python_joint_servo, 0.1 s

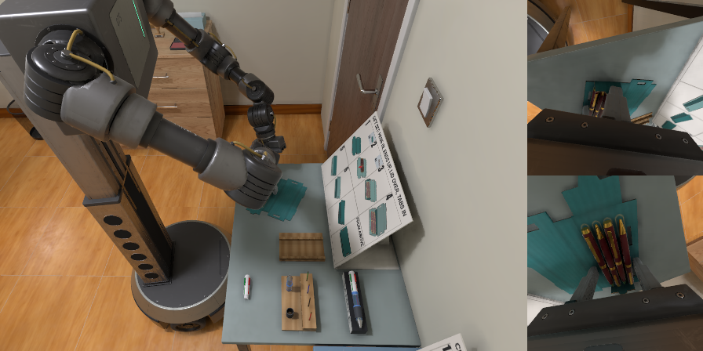R joints 57 15 -115 86 -30 -30 89, 423 -42 17, 18 29 -94, -85 53 0, 62. L joints 33 18 -65 80 -46 -36 -8, 464 26 39, 19 -41 -89, 84 -41 36, 0. Torso joints 938. Camera 374 -772 923, 4 66 -75, 99 -10 -3
right.servo_j([1.000, 0.264, -2.013, 1.500, -0.525, -0.532, 1.549])
right.gripper.move(0.062)
left.servo_j([0.584, 0.308, -1.141, 1.392, -0.798, -0.634, -0.136])
left.gripper.move(0.000)
torso.move(0.938)

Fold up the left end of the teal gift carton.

right.servo_j([0.995, 0.261, -2.015, 1.486, -0.523, -0.523, 1.546])
left.servo_j([0.599, 0.317, -1.148, 1.371, -0.796, -0.643, -0.155])
